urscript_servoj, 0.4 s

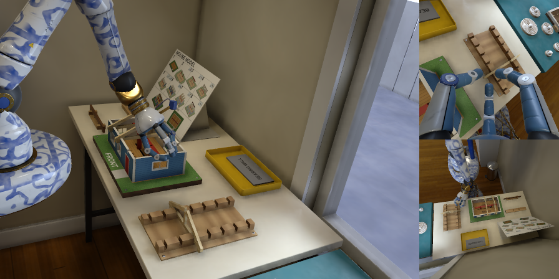R joints -13 28 1 131 88 -39 67, 498 -53 161, 43 -53 -73, -83 -55 -9, 27, tips 0 -22 146, 18 11 146, -18 10 147. Torso joints 576. Base. Camera 43 -1010 764, 47 76 -46, 88 -46 13
servoj([-0.2310, 0.4974, 0.0100, 2.2867, 1.5435, -0.6746, 1.1612])
rq_move(207)
set_thumb([0.000, -0.022, 0.146])
set_index([0.018, 0.011, 0.146])
set_middle([-0.018, 0.010, 0.147])
set_torso([0.576])
set_base([0.000, 0.000, 0.0000])

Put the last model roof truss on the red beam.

servoj([-0.1036, 0.5811, -0.0058, 2.1314, 1.8487, -0.6722, 0.9717])
rq_move(208)
set_middle([-0.018, 0.010, 0.146])
